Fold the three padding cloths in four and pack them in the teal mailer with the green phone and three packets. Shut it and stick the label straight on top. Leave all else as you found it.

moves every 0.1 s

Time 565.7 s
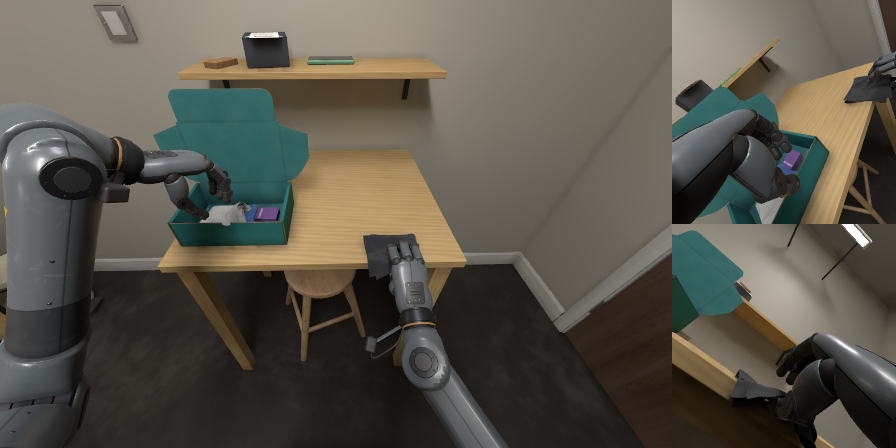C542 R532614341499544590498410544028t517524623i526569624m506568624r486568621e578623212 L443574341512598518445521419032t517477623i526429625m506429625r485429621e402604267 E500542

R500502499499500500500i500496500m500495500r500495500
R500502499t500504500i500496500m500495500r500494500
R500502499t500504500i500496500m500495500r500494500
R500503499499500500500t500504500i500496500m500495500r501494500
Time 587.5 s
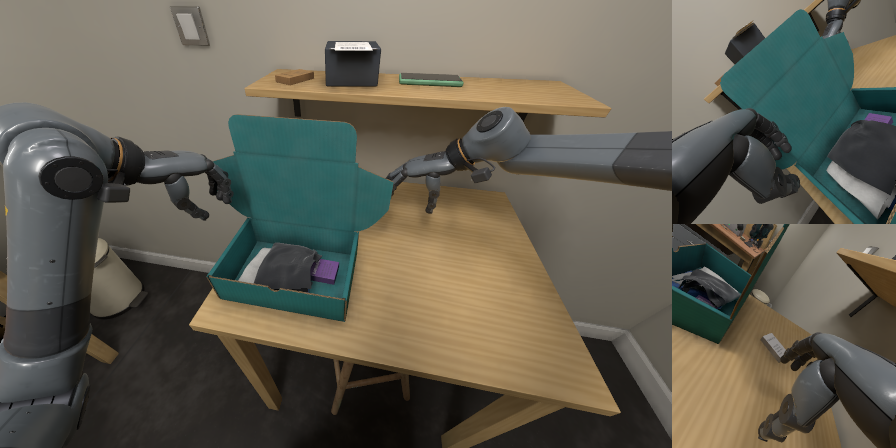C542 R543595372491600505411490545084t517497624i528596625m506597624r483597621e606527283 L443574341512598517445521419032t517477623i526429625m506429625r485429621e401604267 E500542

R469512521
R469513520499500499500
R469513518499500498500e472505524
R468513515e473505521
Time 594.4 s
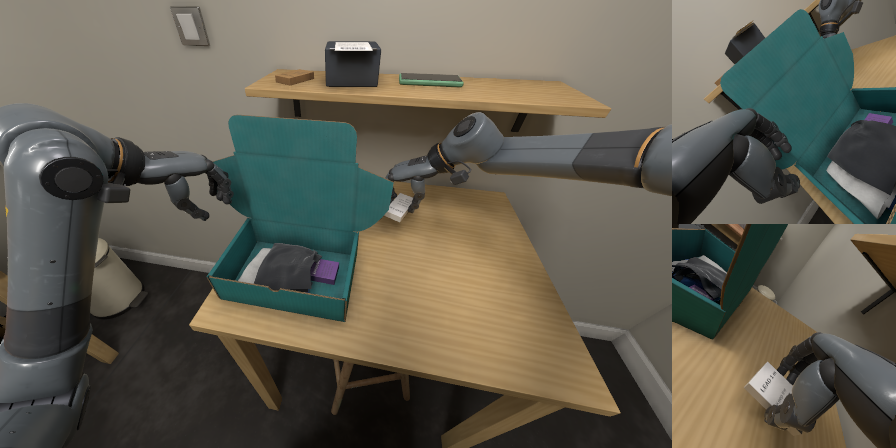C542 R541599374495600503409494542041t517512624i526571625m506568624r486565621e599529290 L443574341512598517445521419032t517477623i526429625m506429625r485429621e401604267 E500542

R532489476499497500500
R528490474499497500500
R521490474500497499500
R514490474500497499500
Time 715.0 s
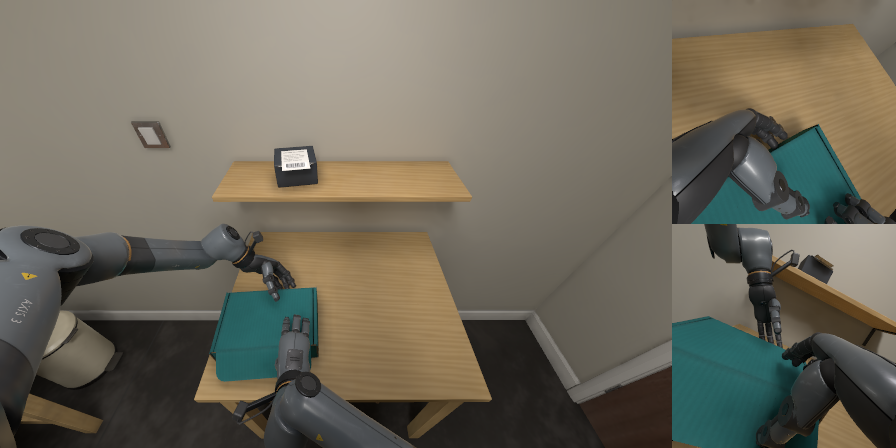C542 R469666314479586546510455589096t518492622i529604624m506607625r482607621e562629236 L461661351553558438481438424082t517503623i528404625m506406625r483407622e405565296 E500542

R498499486505498501500 Lm500497500r500502500
R499499492503499501500
Lr500501500
Lr500501500
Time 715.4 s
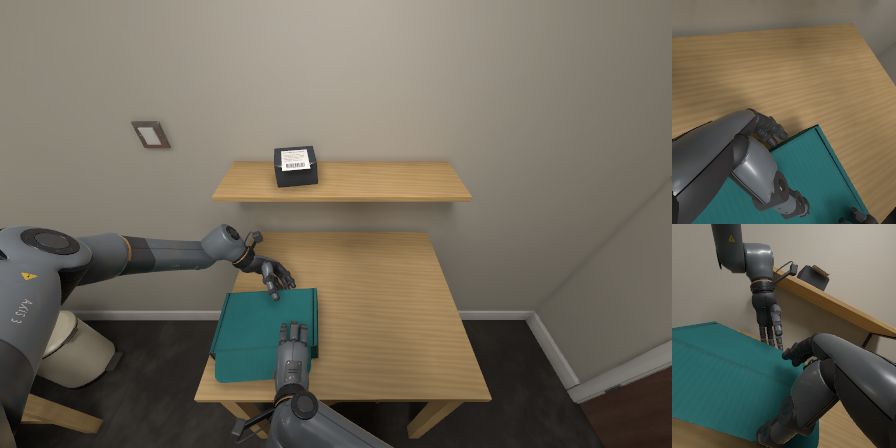C542 R468666310477584549509451587096t518492622i529604624m506607625r482607621e563629234 L461661351553558438481437425083t517503623i528404625m506404625r483406622e405565296 E500542

Lr500501500
Lr500501500
Lr500499500
hold
hold
Lr500499500
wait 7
Rt499500501
hold
Rt499500500
hold
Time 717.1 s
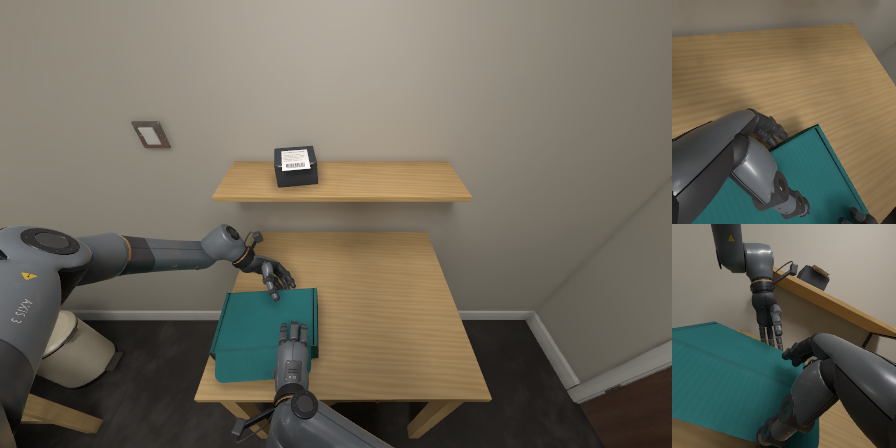C542 R468666310477584549509451587096t517492623i529604624m506607625r482607621e563629234 L461661351553558438481437425083t517503623i528404625m506404625r483404621e405565296 E500542

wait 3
Rt501500500
hold
hold
R500498495502499500500t500504501i500498501m500496500r500496500
R499496490504499500500t500507503i500496501m500494500r501493500
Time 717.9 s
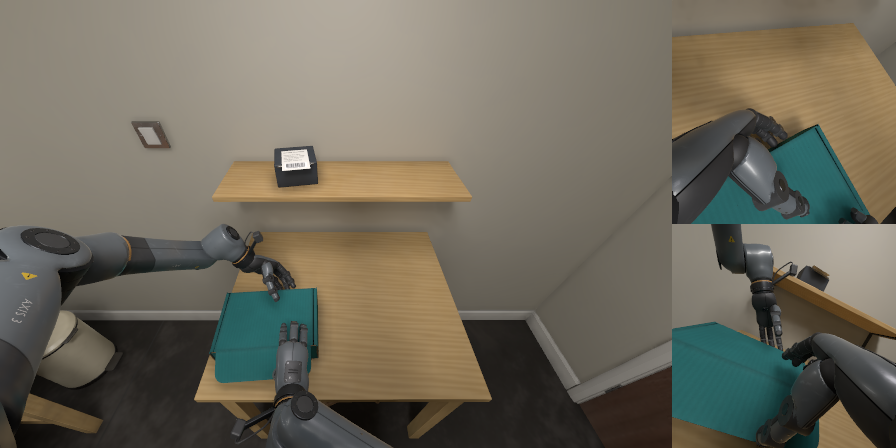C542 R468666309477583550508450586096t518492622i529604624m506606625r482606621e563629234 L461661351553558438481437425083t517503623i528404625m506404625r483404621e405565296 E500542

R498495487504499500500t499503502m500494500r500495500
R497493487505498500500t499501501i500498500m500499500r500499500
R497491488508497500500t499499500i500498500r500497500
R497490490511496501500t500504501i500498501m500499500r500495500
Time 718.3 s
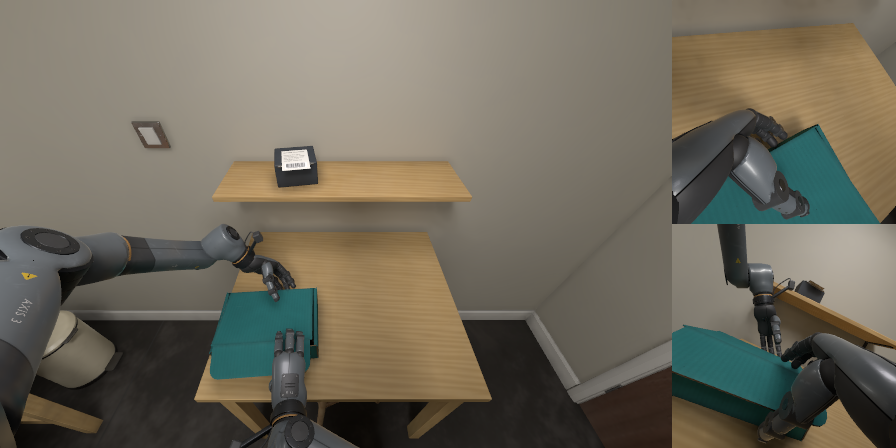C542 R467662304476579557506443582089t517496624i528600625m506602625r483601621e565628232 L461661351553558438481437425083t517503623i528404625m506404625r483404621e405565296 E500542

R497488491512495502500t500508501i500497501m500497500r500499500
R497486491513494502500t500499500i500499500m500498500r500499500
R497485491514495502500t500499499i500498499m500495500r500496500e509499507
R497485492514496502500t500498499i500497499r500496500
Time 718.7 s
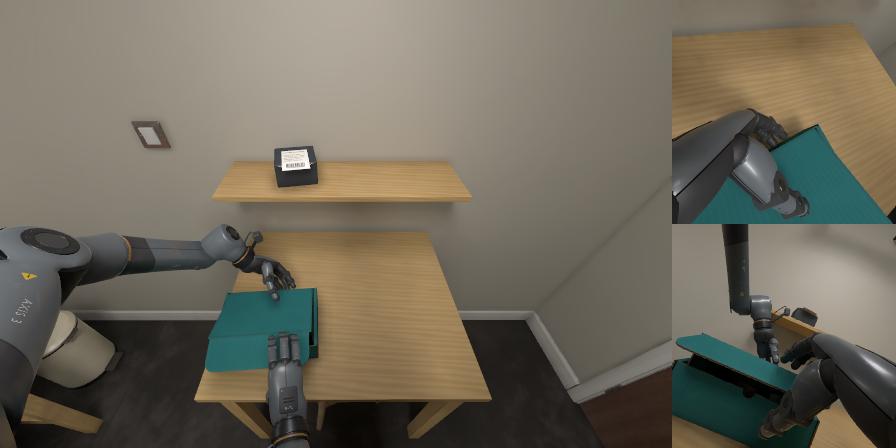C542 R466656301469566568502428570084t517498625i528597625m506599625r483597621e569628233 L461661351553558438481437425083t517503623i528404625m506404625r483404621e405565296 E500542

R497485493514497501500i500498499m500495500r500496500
R496484493515497500500t500504499i500496500m500495500r500496500
R496485492515497500500t500502499i500496500m500495500r500496500
R496486493514498500500t500504500i500495500m500495500r500496500
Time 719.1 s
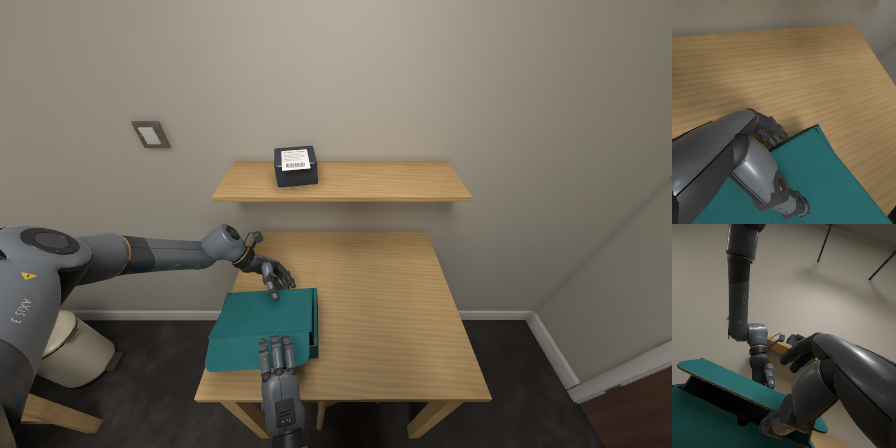C542 R464648298464549579499415552075t517501624i528592625m506592625r483592621e570628235 L461661351553558438481437425083t517503623i528404625m506404625r483404621e405565296 E500542

R496487494514498500500t500504500i500496500m500495500r500496500
R496488494515498500500t500505500i500496500m500495500r500496500
R497490495515498501500i500495500m500495500r500495500
R497492496515498501500t500504500m500495500r500495500
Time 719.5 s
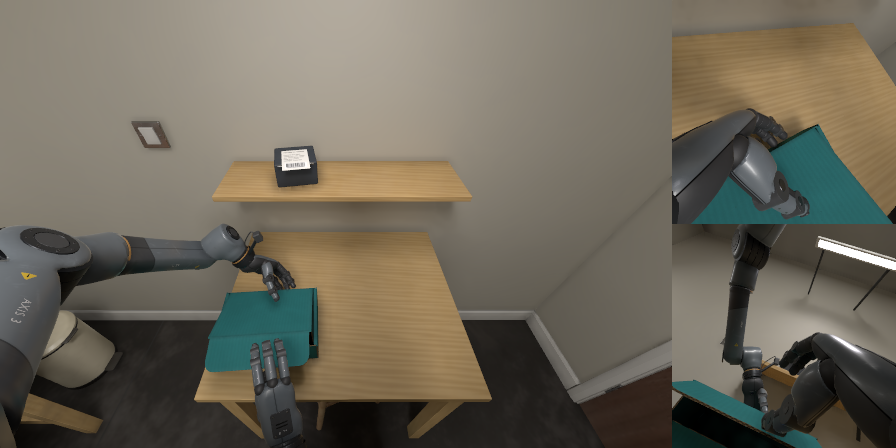C542 R462643296462530587499405532065t517506624i527587625m506586625r484587621e569628239 L461661351553558438481437425083t517503623i528404625m506404625r483404621e405565296 E500542

R497493496513498501500t500504500i500495500m500495500r500495500e495499513
R498494497511499500500t500504500i500495500r500496500e496499512
R499497499506500500500t500504500
Ri500499500m500499500
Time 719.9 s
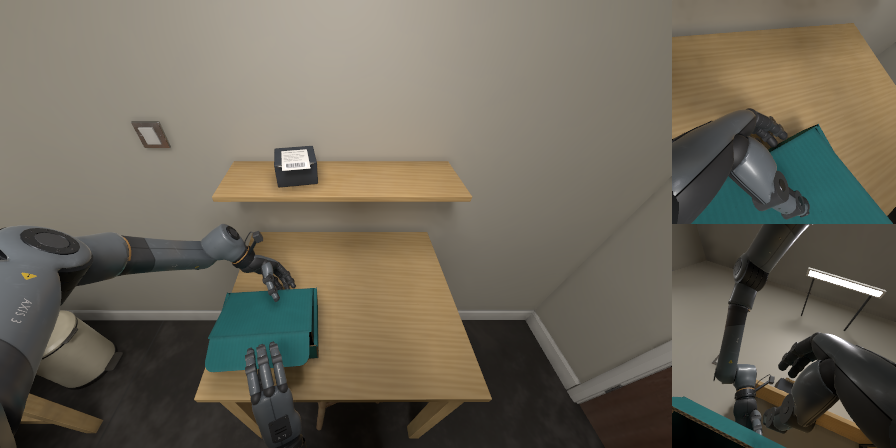C542 R461640294460516590499401517055t517510624i527581625m506582625r484582621e567627243 L461661351553558438481437425083t517503623i528404625m506404625r483404621e405565296 E500542

Rt500508500i500496500m500497500
Rt499500500i500499500m500499500
R500501500t500501500i500498500m500497500r500497500
R504507499501499500500m500499500r501494500
